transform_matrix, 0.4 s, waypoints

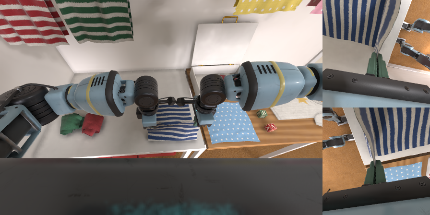R 399 -150 257, 1 0 -100, 100 6 1, 2. L 392 43 259, 2 0 -100, -100 -7 -2, 2. Base. Head 0 55. Camera 144 0 736, 57 0 -82, 0 -100 0
right matrix: -0.062 0.998 0.010 0.399 0.998 0.062 -0.001 -0.150 -0.001 0.010 -1.000 0.257; gripper: 0.002
left matrix: 0.071 -0.997 0.019 0.392 -0.997 -0.071 -0.001 0.043 0.002 -0.019 -1.000 0.259; gripper: 0.002
base: 0.000 0.000 0.000
head: 0.000 0.959

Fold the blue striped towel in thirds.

right matrix: -0.062 0.995 0.077 0.350 0.998 0.062 0.001 -0.154 -0.004 0.077 -0.997 0.256; gripper: 0.003
left matrix: 0.072 -0.994 0.078 0.341 -0.997 -0.072 0.006 0.040 -0.001 -0.078 -0.997 0.258; gripper: 0.003
head: 0.000 0.957
